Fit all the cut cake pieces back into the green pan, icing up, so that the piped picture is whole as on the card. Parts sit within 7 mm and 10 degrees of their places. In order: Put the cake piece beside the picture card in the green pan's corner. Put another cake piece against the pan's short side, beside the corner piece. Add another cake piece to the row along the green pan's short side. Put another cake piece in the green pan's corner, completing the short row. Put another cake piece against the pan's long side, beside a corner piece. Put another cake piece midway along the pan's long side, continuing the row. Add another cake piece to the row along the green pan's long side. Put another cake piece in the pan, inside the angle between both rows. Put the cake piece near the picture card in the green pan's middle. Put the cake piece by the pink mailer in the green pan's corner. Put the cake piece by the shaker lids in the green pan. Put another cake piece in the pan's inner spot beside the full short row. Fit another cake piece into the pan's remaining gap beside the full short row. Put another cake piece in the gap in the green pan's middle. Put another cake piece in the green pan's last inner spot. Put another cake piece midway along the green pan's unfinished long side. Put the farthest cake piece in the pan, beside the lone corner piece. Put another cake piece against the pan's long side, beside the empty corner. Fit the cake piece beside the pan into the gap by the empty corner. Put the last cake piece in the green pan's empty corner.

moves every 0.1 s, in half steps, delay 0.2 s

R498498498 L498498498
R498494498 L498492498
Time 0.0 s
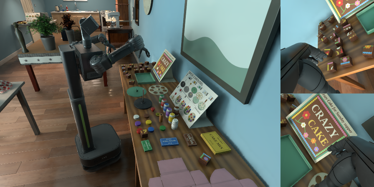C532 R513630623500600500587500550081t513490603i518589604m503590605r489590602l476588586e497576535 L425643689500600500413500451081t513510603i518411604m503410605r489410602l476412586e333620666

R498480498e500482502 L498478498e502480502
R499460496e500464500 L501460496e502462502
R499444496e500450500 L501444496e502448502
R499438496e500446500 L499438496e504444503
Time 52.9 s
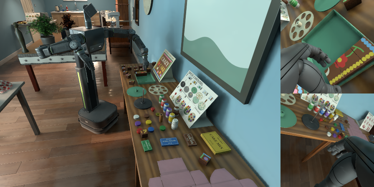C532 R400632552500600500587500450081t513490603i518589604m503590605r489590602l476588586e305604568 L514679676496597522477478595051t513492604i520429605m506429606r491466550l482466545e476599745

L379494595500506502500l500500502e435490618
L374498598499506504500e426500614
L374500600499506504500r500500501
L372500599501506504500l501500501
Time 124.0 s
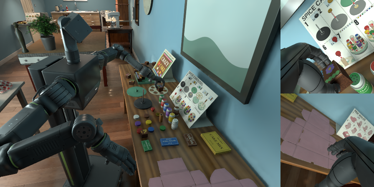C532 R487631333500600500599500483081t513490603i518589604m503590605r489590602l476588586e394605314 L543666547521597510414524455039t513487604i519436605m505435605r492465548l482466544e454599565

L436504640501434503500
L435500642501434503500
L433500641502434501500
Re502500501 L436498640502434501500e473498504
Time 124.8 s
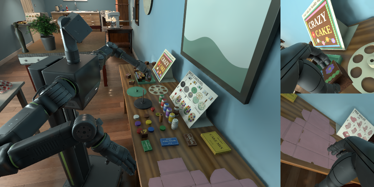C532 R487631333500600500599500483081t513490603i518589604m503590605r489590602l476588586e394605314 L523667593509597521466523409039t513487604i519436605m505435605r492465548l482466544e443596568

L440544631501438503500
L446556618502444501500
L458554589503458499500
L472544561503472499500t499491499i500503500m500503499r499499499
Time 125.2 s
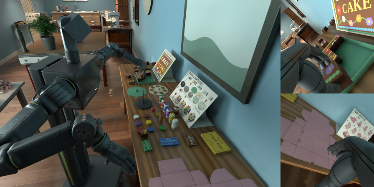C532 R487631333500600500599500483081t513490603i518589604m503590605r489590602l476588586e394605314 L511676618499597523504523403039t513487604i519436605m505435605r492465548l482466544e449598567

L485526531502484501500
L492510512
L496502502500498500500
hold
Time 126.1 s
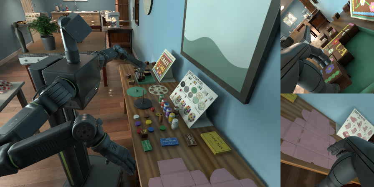C532 R487631333500600500599500483081t513490603i518589604m503590605r489590602l476588586e394605314 L508682624496597523516523404039t512487604i520435605m505435605r491464547l482465544e456603564

L496518507
L496514502
L497514501
L497518498
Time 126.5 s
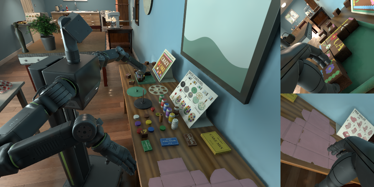C532 R487631333500600500599500483081t513490603i518589604m503590605r489590602l476588586e394605314 L508687624496597523518523404039t512487604i520435605m505435605r491464547l482465544e459605563

L495522497t502492499
L492520497
L491514499
hold
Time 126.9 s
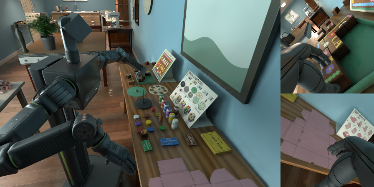C532 R487631333500600500599500483081t513490603i518589604m503590605r489590602l476588586e394605314 L507690624496597523518523404039t513487604i520435605m505435605r491464547l482465544e461607562

L496506499
hold
hold
hold
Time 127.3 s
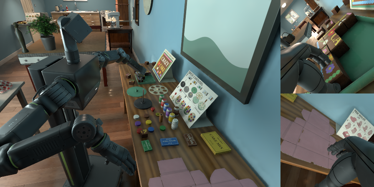C532 R487631333500600500599500483081t513490603i518589604m503590605r489590602l476588586e394605314 L507691624496597523517524404039t513487604i520435605m505435605r491464547l482465544e461608562

hold
L499500497t500496500i500502500m500502500
L499498497t500501500i500501500m500501500
L499494494i500499500m500499500
L499486494t500501500i500498500m500498500
L498470499t500501500i500497500m500497500
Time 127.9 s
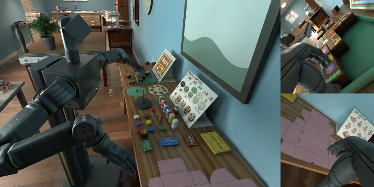C532 R487631333500600500599500483081t513490603i518589604m503590605r489590602l476588586e394605314 L507691624495597523517524404042t513489604i520435605m505435605r491464547l482465544e461607562

L500452500500502500500t500503500i500497500m500497500
L509424487498510499500t500506500i500493500m500494500r500501503l500500501
L522406464497518498500l501502503
L540414433494532498500i500496500l500501505
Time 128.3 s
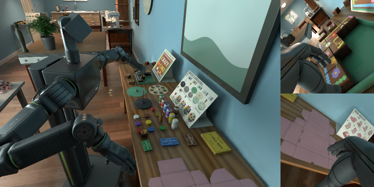C532 R487631333500600500599500483081t513490603i518589604m503590605r489590602l476588586e394605314 L507684623496597523516523404048t513491604i520431605m505431605r491464548l482465544e456603564

L557438406494546498500m500498500r501502503l500500503
L568466387493556500500r501502503l500500503
L570484376490560501500
L566494371489562502500r500500502
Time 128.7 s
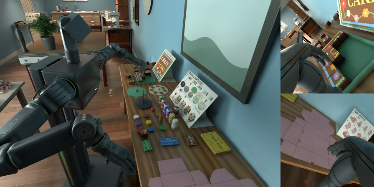C532 R487631333500600500599500483081t513490603i518589604m503590605r489590602l476588586e394605314 L516672609502598520493520402055t513495604i520427605m505427605r492467552l482466548e448598567

L563498369489564502500l500500501
L556498369491564503500
L552498367491564503500r500500501
L547498368489564505500
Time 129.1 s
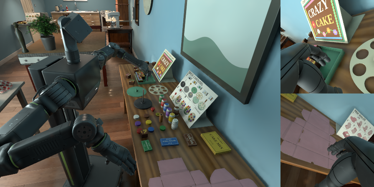C532 R487631333500600500599500483081t513490603i518589604m503590605r489590602l476588586e394605314 L528672587506599513457514411056t513495604i520427605m505427605r492467554l482467550e448597567

L541498369489564505500r500499501
L537498368491564506500
L531500367491564506500
L526500366493564507500
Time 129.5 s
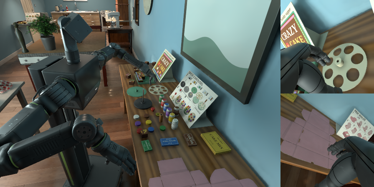C532 R487631333500600500599500483081t513490603i518589604m503590605r489590602l476588586e394605314 L537671561506600505424508436056t513495604i520427605m505427605r492466555l482467550e450598566

L522498366493564507500
L515498366494562508500
Re501500498 L510498365496564509500e540504486
L505500366496564509500e544504484
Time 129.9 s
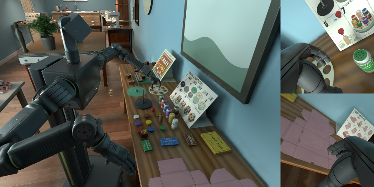C532 R487631333500600500599500483081t513490603i518589604m503590605r489590602l476588586e394605314 L540671541502600501407503464056t513495604i520427605m505427605r492466555l482467550e455600565

L500498366496564509500e551500481
L494500364498564511500
L489498365501562510500
L484498365501564510500
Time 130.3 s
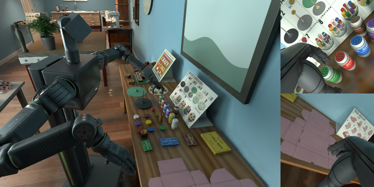C532 R487631333500600500599500483081t513490603i518589604m503590605r489590602l476588586e394605314 L541671518496600500400496501056t513495604i520427605m505427605r492466555l482467550e463600562

L479498366502564508500
L471498366502562508500
L465500364503562509500
L460500365503562509500e571500447
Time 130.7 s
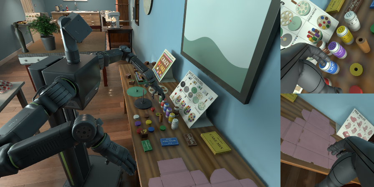C532 R487631333500600500599500483081t513490603i518589604m503590605r489590602l476588586e394605314 L538671495492600504408491538056t513495604i520427605m505427605r492466555l482467550e474601556

L455498365504562508500
L450498366504562508500
L445500365507562507500
L438512365507562507500
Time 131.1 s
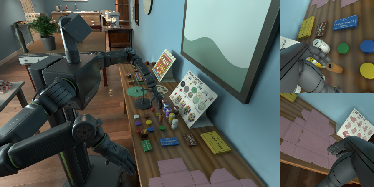C532 R487632333500600500599500483081t513490603i518589604m503590605r489590602l476588586e394605314 L530671468489599512432484571056t513495604i520427605m505427605r492466555l482467550e486602546

L435528366507562504500e571516401
L433548374507558504500e565524392
L436560386505552503500
L448560412505540503500
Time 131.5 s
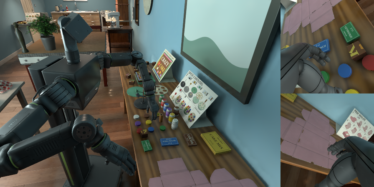C532 R487632333500600500599500483081t513490603i518589604m503590605r489590602l476588586e394605314 L520675448492598520459478589056t513495604i520427605m505427605r492466555l482467550e499605529

L462548441502528501500
L478530471
hold
hold
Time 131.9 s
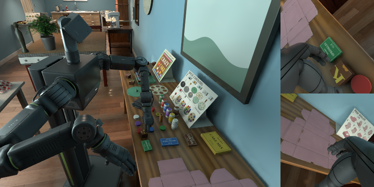C532 R487632333500600500599500483081t513490603i518589604m503590605r489590602l476588586e394605314 L513685435495597524478475594056t513495604i520427605m505427605r492466555l482467550e504610517

L498500503500500500500
hold
L499502502
L498522503
L497544505502498501500
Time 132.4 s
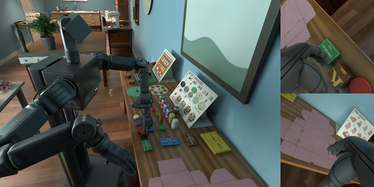C532 R487632333500600500599500483081t513490603i518589604m503590605r489590602l476588586e394605315 L513685435495597524478475594056t513495604i520427605m505427605r492466555l482467550e504610516

L497550505
L498542503
L499524502
L498512503
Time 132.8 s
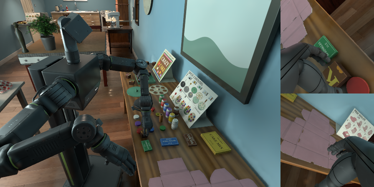C532 R487632333500600500599500483081t513490603i518589604m503590605r489590602l476588586e394605314 L513692436494597525477474594056t513495604i520427605m505427605r492466555l482467550e503615515

hold
hold
hold
hold
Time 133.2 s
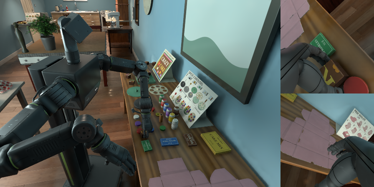C532 R487632333500600500599500483081t513490603i518589604m503590605r489590602l476588586e394605315 L513694436494597525477474594056t513495604i520427605m505427605r492466555l482467550e503616515

hold
hold
L501498503
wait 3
Lt500496500i500502500m500503500
Lt500494500i500504500m500505500
Li500504500
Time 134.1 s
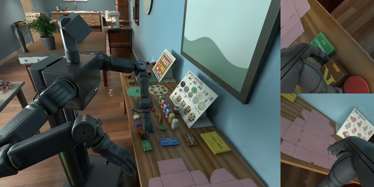C532 R487632333500600500599500483081t513490603i518589604m503590605r489590602l476588586e394605314 L513694436494597525477474594056t513495604i520427605m505427605r492466555l482467550e503616515

Lt500495500i500504500m500505500
Lt499496500i500505500m500505500
Lt499496500i500505500
Lt500496500i500505500m500504500
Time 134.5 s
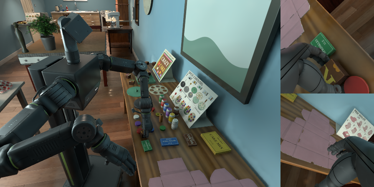C532 R487632333500600500599500483081t513490603i518589604m503590605r489590602l476588586e394605314 L513694436494597525477474594044t513489604i520431605m505432605r492466555l482467550e503616515

Lt500501500i500505500m500499500
Lt500496500i500501500m500501500
Lt501491499i500503499m500503499r500500498l501500498
L499498502
